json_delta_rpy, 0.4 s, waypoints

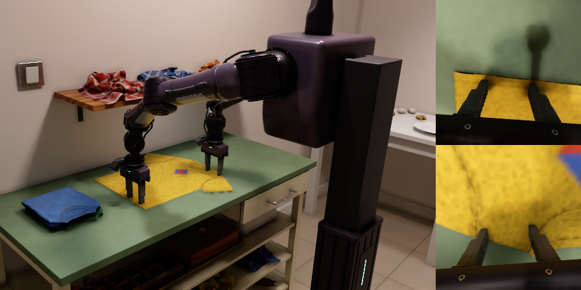R 584 -195 795, 0 0 -100, 100 0 0, 56. L 596 193 795, 0 -1 -100, 100 0 0, 56. Base. Camera -550 1043 1492, 63 -70 -33, -73 -68 4

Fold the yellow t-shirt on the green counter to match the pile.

{"right": {"position": {"x": -0.6, "y": -0.2, "z": -3.2}}, "left": {"position": {"x": -0.2, "y": 0.4, "z": -3.1}}, "base": {"forward": 0.0, "left": 0.1, "turn_left": 0.0}}
